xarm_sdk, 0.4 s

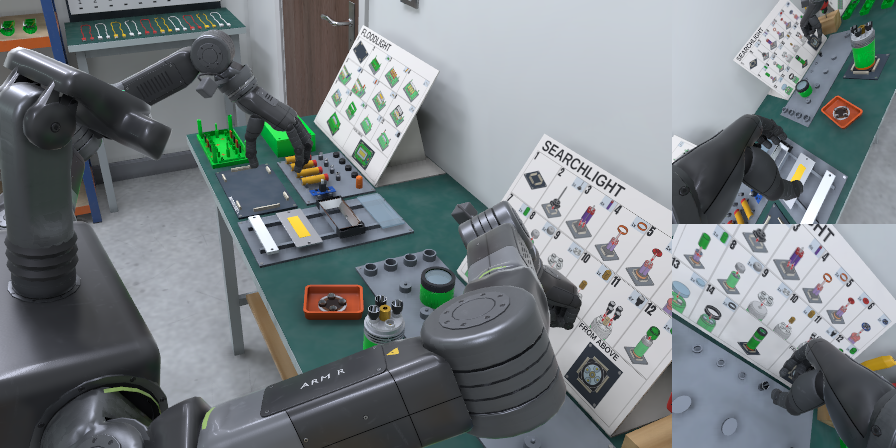R 656 -145 901, 0 0 -100, 98 -18 0, 11, tips 15 28 124, 16 65 126, 6 43 74, -10 40 66, -21 39 59. L 493 350 1007, 0 0 -100, -77 64 0, 67, tips 15 -6 124, 21 -88 126, 4 -88 126, -13 -88 122, -28 -90 109. Base. Camera 33 -611 1533, 44 72 -53, 85 -52 0
right.set_servo_cartesian([655.7, -144.9, 901.4, -179.7, 0.0, 79.7])
right.set_gripper_position(100)
right.move_thumb(15.2, 28.1, 124.5)
right.move_index(15.5, 65.5, 125.7)
right.move_middle(5.8, 43.2, 74.1)
right.move_ring(-9.7, 40.2, 66.0)
right.move_little(-21.0, 38.9, 59.4)
left.set_servo_cartesian([493.0, 350.0, 1006.9, 179.7, -0.1, -130.1])
left.set_gripper_position(593)
left.move_thumb(15.2, -5.7, 124.4)
left.move_index(20.9, -87.6, 125.6)
left.move_middle(4.2, -87.9, 125.6)
left.move_ring(-12.7, -88.0, 121.6)
left.move_little(-27.6, -89.8, 109.0)
base.move(0.0, 0.0, 0.0)

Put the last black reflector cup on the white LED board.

right.set_servo_cartesian([664.1, -149.4, 857.4, -180.2, -0.2, 79.6])
right.set_gripper_position(96)
right.move_thumb(15.4, 27.7, 124.5)
right.move_index(14.5, 65.5, 125.7)
right.move_middle(6.2, 43.3, 73.9)
right.move_ring(-9.8, 40.1, 65.6)
right.move_little(-20.7, 38.8, 59.5)
left.set_servo_cartesian([493.1, 350.0, 1006.9, 179.8, -0.1, -130.1])
left.set_gripper_position(590)
left.move_thumb(15.1, -5.9, 124.4)
left.move_middle(4.1, -88.4, 125.6)
left.move_ring(-12.7, -87.9, 121.6)
left.move_little(-27.6, -89.9, 109.2)
base.move(-0.2, -0.1, 0.0)
